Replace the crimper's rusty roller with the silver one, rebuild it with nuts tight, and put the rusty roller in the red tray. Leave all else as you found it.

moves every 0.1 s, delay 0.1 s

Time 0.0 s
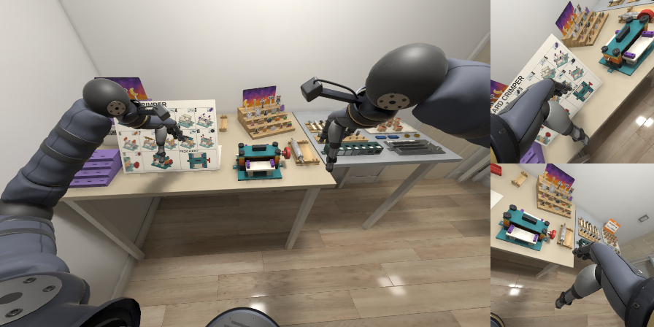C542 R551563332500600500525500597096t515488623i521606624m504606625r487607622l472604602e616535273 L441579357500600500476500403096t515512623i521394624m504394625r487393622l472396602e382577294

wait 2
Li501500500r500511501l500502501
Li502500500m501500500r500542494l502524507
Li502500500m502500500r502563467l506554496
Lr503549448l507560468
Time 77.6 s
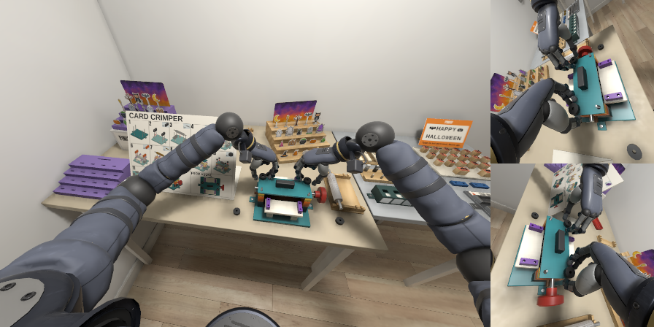C542 R552602343501600500429501570029t515525624i524569625m507569625r490540564l479539558e612589270 L515602348499600500400499497030t515476624i524430625m506431625r491460565l479461559e428588321

R500500500500555501500t500505500i500496500m500495500r500500502 L500499500499555499500t500495500i500504500
R500500500500537500500t501504499i499499500m500499499 L500499500500537499500t500499500i500501500m500501500
R499500500500515499500t501512497i499496499m500496498r500500498l501501498 L500500500500515499500t501491498i499504499m500503499r500500498l500500499
Rt502521493i498492497m499492496r500500497 L500500500500503500500t501481494i499508498m500507497r500500497l500500497
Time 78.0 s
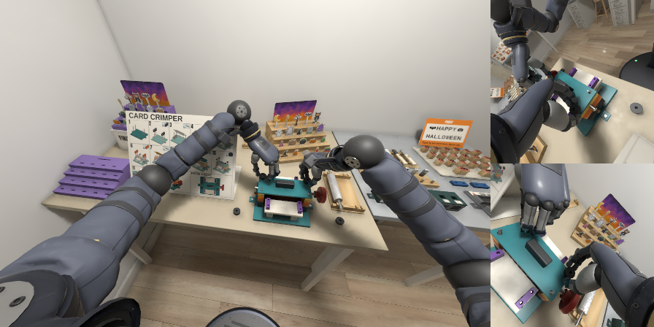C542 R552602343500600500486500599021t514528624i524565625m506564625r490540566l478539560e609591271 L515602348500600500419500558022t515472625i524434625m506435625r491460566l479461559e438583325

Rt503524491i499490496m499491496r500500497l501500497 Lt502475491i498511497m499511496l501500497
R500499501500498500500t504524492i499489497m499490497r500500497l501500498 L501500500500498500500m499510496r500500497
R500499501499481500500m500491497r500500497l500500498 L501500500501480500500t502476492i499510497m499511496r499500497l501499498
R500500501499458500500t504524491r500500497l500500498 L501500500501458501500i499510497l500500498
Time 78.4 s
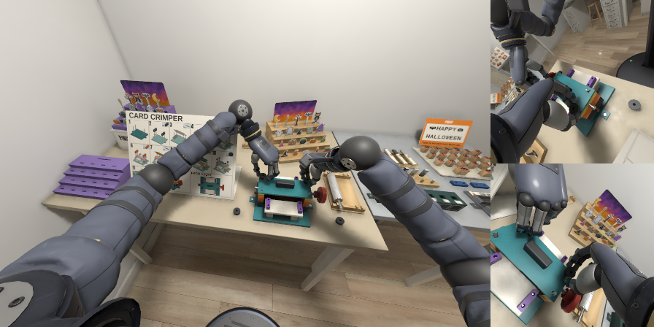C542 R552602343500600500483500598017t514531624i524562624m505562624r490540562l479540556e610590271 L515602348500600499417500555017t516469624i523437625m506437624r491460562l479460556e435584324

R500500501500446500500t503522492i498492497m500493497r500500497l500500498 L501500500500446500500t501477492i499509497m500509496r500500497l500500498
R500500501500444501500t502518494i498494498m500494498l500501498 L501500500500443499500t501481493i498507498m500508497l500500498e475513488
R500500501500444501500t502514496i499495499m500496499r500501497l500501498e489493516 L501500500500443499500t501486496i499505499m501505498r500499497l500499498
R500500501500443500500t501512496i499495499m501497499l500501498 L501500500500444500500t501489497i499503499m501504499l500499498
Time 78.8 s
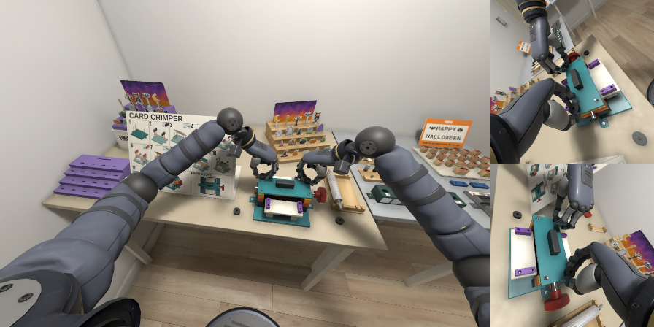C542 R553602343501600500418501557017t515531624i523563625m505562624r490540559l479540553e611587273 L515602348499600500402499479017t515469624i524438625m506437625r490460559l479460553e425589320

R499500500500442500500t500506498i500497499m500498499r500500499l500500499 L501500500501443500500t501494498i500502499m500502499r500500499l500500499
R499500500500441500500t499500500i500499500m500499500r500499502l500499501 L501501500501441500500t501499500i500500499m499501500r500501501l500501501
R499500500500454500500t499499500i500501500m500501500e479475527 L500500501501454500500t501501500i500499500m499499500
R500500500499478500500t499498500i500503500m500503500r500500501 L500499501501478500500t501502500i500497501m500498500
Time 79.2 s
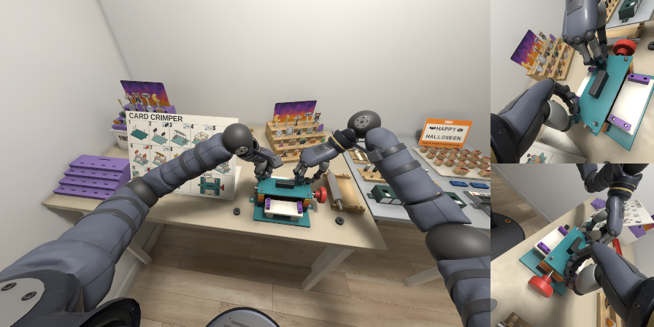C542 R552602343500600501403500476020t516528624i524564625m506562624r490540559l478540553e600579285 L515602348500600500450500413019t514471624i524437624m506436625r490460558l478460553e432591320

R501500500499508499500t499498500i500504500m500505500 L500500500500507501500t501502500i500496501m500496500r500500501
R500501499499536499500t499497500i500504500 L500500499500536501500t501504500i500495500m500496500r500500502l501500502
R500500499500553499500t500497500i500501500r500500501l500500501 L499500499500553500500m500497500r500500503l501501502
R501499499500557500500t500498500i500501500m500502500r500500502l501499502e527517467 L499500500500557500500m501498500r500499503l501501503
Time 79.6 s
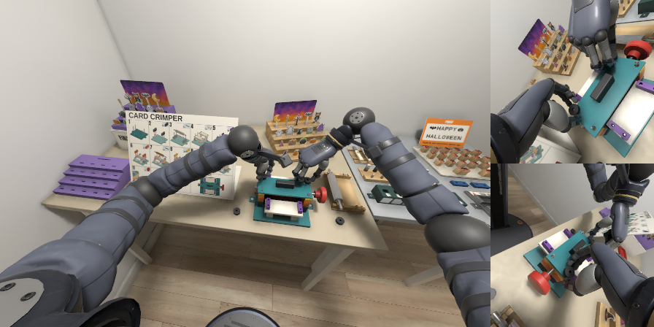C542 R552602343501600500400501501027t515526624i524568625m506567624r491540559l478540553e608582278 L515602348499600500430499428027t515475624i524432625m505432625r490460560l479460554e426590319

R501500499501557501500i500501500m500502501l501499503 L499499501500557500500r500499503e496494501
R500501500500556500500r500500502l501499503e507520480 L500499501499557499500r500499503l500500502
R499500500500556500500t500505500i500496500m501496501r499500505l500500504e494524492 L501500500499556499500t500494500i500503500m500504500r500500503l500500503
R499500500500556500500 L500500501500556499500t500495500
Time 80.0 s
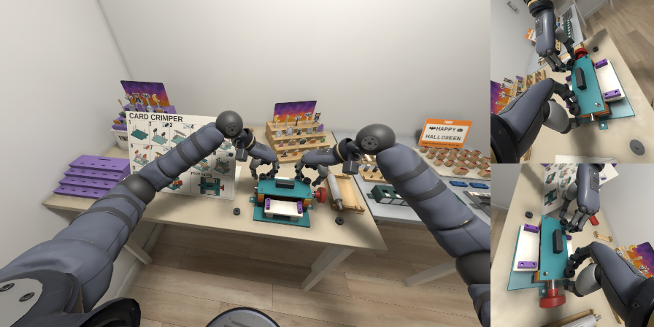C542 R552602343501600500435501576030t515524624i524569625m506569625r491540562l479538557e611590270 L515602348499600500400499506030t515476624i524431625m506431625r490459564l479461557e429587322

R500499500500550500500t500505500i500495500m500495500 L499500500500550499500t500495500i500503501m500504500
R500499500500529500500t500504499i499500500m500499499 L500499500500528499500t500497500i500503501m500503500
R500500500500502500500t501511497i499497499m500496498r500501498l500501498 L500500500500501500500t500496499i499500500m500501500
R499500500499471499500t502520493i499493497m500492496r500500497l501500497 L500500500501471501500t501486496i499504498m500505498r500500498l500499498
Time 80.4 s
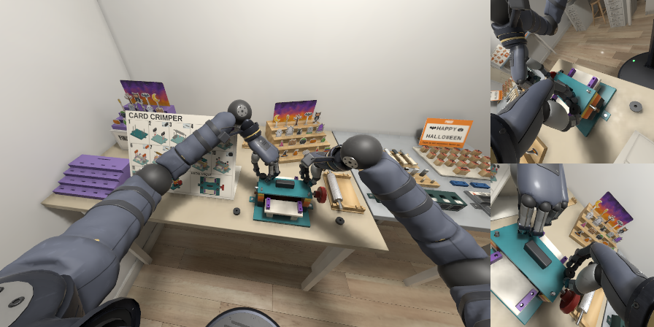C542 R552602343500600500486500599021t515528624i523565625m506564625r490540565l478539559e609592271 L515602348500600499418501557021t515472625i524435626m506436625r490460566l479461559e437583324

R499500500499450499500t503523492i499491497m499491496l501501497 L500500500501450501500t502478492i499508497m499509496r500500497l501500497
R500499500500443500500t502524492i499490497m499489496r500500497l501501497 L500500499500444500500t503477492i499510497m499509496l501500497
R500499501500443501500r500500497 L501499499500444499500t505476492i498511497m500510497r500500497l501500497e480513489
R499499501500443501500m500490496l500500498e485492520 L501499499501444499500r500500497e497518490
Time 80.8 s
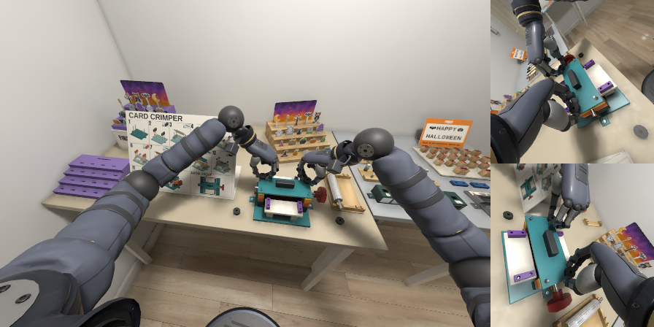C542 R553602343501600500424501565017t516531624i524563624m506562624r490540561l479540555e611588272 L515602348499600500400499490016t513468623i524436625m506438624r491460563l479461556e425588320

R499500500500443501500t500517494i499492498m500493497r500500498 L501499499501443499500t504482494i499508497m500507497r500500498
R499499500499442501500t500506498i499498499m500498499r500500501l501500500 L502500499500441500500t501494498i500503499m499502498r500500501l500500501
R499499500499445500500t500499500i500501500m500501500l500500501e474473532 L502499499500445500500t500501500i500499500m499499500
R499499500500465500500t500498500i500502500m500502500 L501499500501465499500t500502500i500497500m500498500r500500502
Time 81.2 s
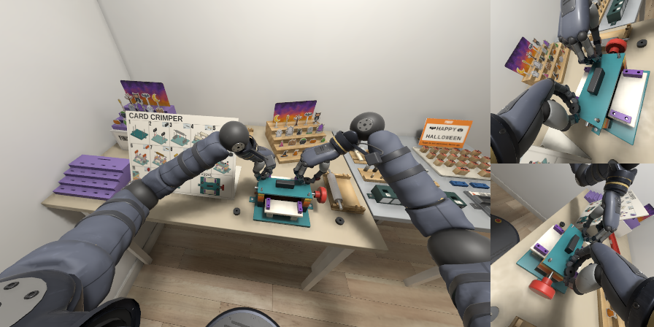C542 R552602343500600500401500486018t517529624i524563625m506562624r490540560l479540554e601580284 L515602348500600499442499418017t512470624i524437624m506438624r491460561l479461555e433593320

R500499499500492500500t499498500i500503500m500504500e499490505 L501499500501491500500t501502500i500496500m500497500
R500500499500523499500t499498500i500503500m500504500 L501500499500523501500t502502500m500496500
R501500499500547499500t499498500i500502500 L500500499500547501500i500499500
R501500499500556500500e526522468 L499500500500556500500
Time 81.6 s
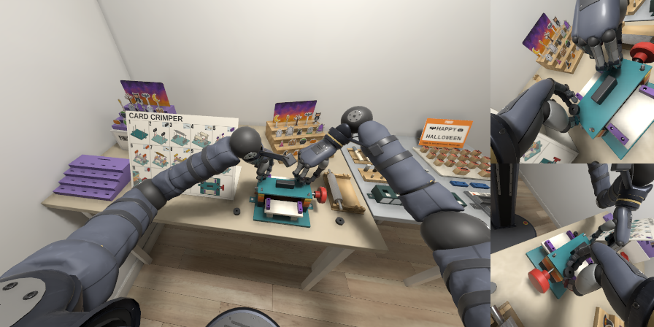C542 R552602343501600500400501491025t516527624i524567625m506567624r490540561l478540555e606581280 L515602348499600499438499421025t513473624i524433625m506434624r491460563l479461556e429592319

R500500499500557501500t499498500i500501500m500502500r500500502l501500502 L499499500500557499500t501502500i500499500m500498500r500500501l500500502
R499501500500556501500i500502500 L500499501500557499500r500500502e502494504
R500500500500556500500t499502500i500499501m501499501r500500504l501499504e507512485 L500499501500556499500t502498501i500500501m501501501r499500503l500500503
R500500500500556500500t499505500i500497501m501497501l500499503 L500500500500556499500t501496501i500502501m501503501
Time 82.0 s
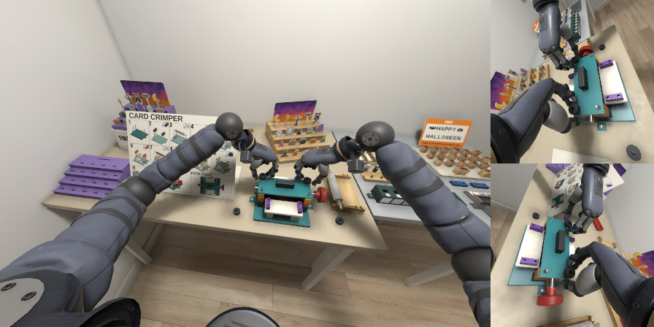C542 R552602343501600500428501569029t516525624i524569625m506569625r490540563l479540557e613588270 L515602348499600500400499495028t514475624i524432625m506432624r491460564l479461558e429588321

R499500500500556501500i500496500m500496500 L500500500500556499500t501495500i500503500m500504500
R499499500500540501500t500502500i500499500m500499500 L500499500500540499500t500498499i500501500m500501500
R500499501500517500500t501508498i499497499m500497499r500501499l500500499 L501499500500517500500t500491497i499503499m500502499r500500499l500500499
R500500500t502517495i499493498m500493497r500500497l501500497 L500500500t501482494i499506498m500506497r500500497l500500497
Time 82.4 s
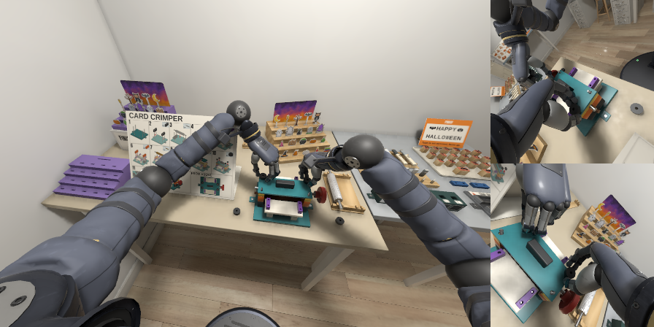C542 R552602343499600500486500599023t514528624i524565625m506565625r490540566l478539560e610590271 L515602348500600500419500558022t515472624i524434625m506435625r490460566l479461559e438584324

Rt503525491i498489496m499490495r500500497 Lt502475491i499511497m499510496l501500497
R500500500500499500500r500500497l501501497 L501500499500499500500r500500497
R500500501500483500500t503524492i499490497m500490497r500500497 L501500499500483500500t503477492r500500497l501499498
R500500501499460500500i499490497m500491497r500500497l501501498 L501500499500460500500t503476492l500500498
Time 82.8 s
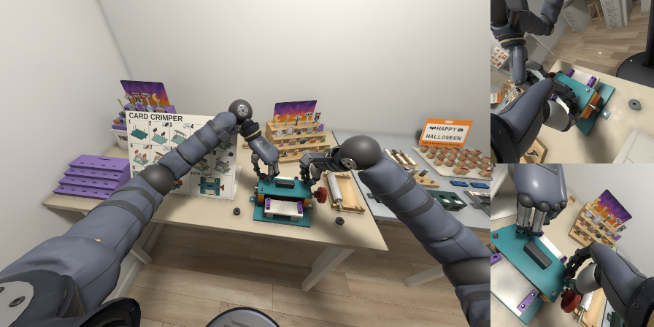C542 R552602343500600500484500599017t515530624i523562624m505563623r490540562l479540556e611590270 L515602348500600500417500556017t515469624i524437625m506438624r490460562l479461556e436585324

R500500500499447500500r500500497l500500498 L501500499500446500500i498509497r500500497l500500498
R500500501500443500500t502523492i498491497l500500498 L501500499500443500500l500500498
R500500501500443501500t502518494i498493498m500494498r500501497l500500498 L501500499501443500500t504480493i498508498m500506498r500499497l500499498
R500500501500444501500t501516495i499494498m500495498l500501498 L501500500501443500500t504482494i499507498m500505498l500499498e496508495
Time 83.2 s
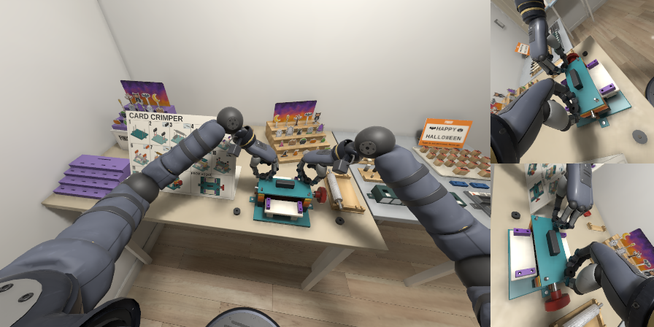C542 R552602343501600499419501558017t515531624i524562624m505562624r490540559l479540553e611586273 L515602348499600500402499482016t514469624i524436625m505438624r490460559l479460554e425589320

R500500501500443501500t500509498i500496499m500497499r500500499l500500499 L501500500501442499500t502490497i499504499m500503499r500500499l500500499
R500501500500442500500t499501500i500499500m500499500r500499501l500500501 L501500500501441499500t500499500i500501500m500501500r500501501l500501501
R500500500500452500500t499499500i500501500m500501500 L501500500501451499500t500501500i500499500m500499500
R500500500500475500500t499498500i500502500m500502500r500500501 L501500500501474499500t500502500i500498500m500498500r500500501
